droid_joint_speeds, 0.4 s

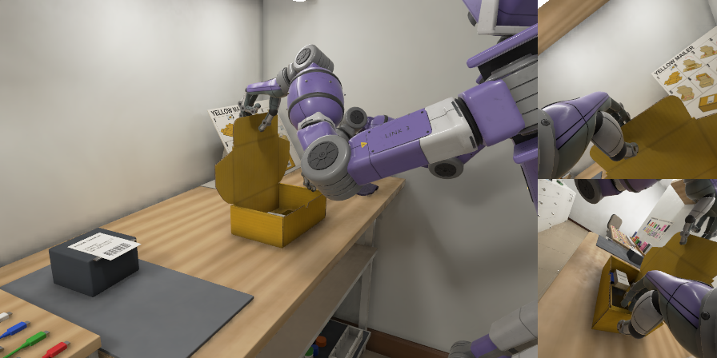R joints 58 30 -21 99 72 -75 -39, 526 -101 866, 9 20 -97, 38 90 22, 24, tips 15 27 124, 24 67 126, 6 66 124, -10 40 66. L joints 88 13 -42 99 12 -90 41, 647 29 1051, 37 -2 -93, -93 5 -37, 30, tips 15 -25 124, 24 -70 125, 7 -69 125, -10 -40 66. Torso joints 397. Base. Camera 84 930 1214, 48 -83 -28, -86 -50 0

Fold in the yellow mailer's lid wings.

[0.00, 0.00, 0.00, 0.00, 0.00, 0.00, 0.00, 0.74, 0.000, 0.000, 0.000, 0.000, 0.000, 0.000, 0.000, 0.000, 0.000, 0.000, 0.000, 0.000, 0.00, 0.00, 0.00, 0.00, 0.00, 0.00, 0.00, 0.81, 0.000, -0.004, 0.000, 0.000, 0.011, 0.000, 0.000, 0.014, 0.000, 0.000, 0.000, 0.000, 0.000, 0.000, 0.000, 0.000]
